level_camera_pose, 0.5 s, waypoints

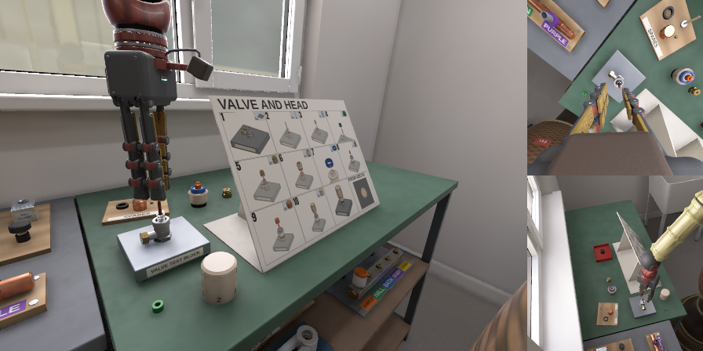R -163 133 354, 0 100 -1, 9 1 100, 30. Base. Camera 1046, 1 31 95, 100 -4 0
R459533338500600499509501600030 B500500500

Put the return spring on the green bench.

R458533341500600500508500600030
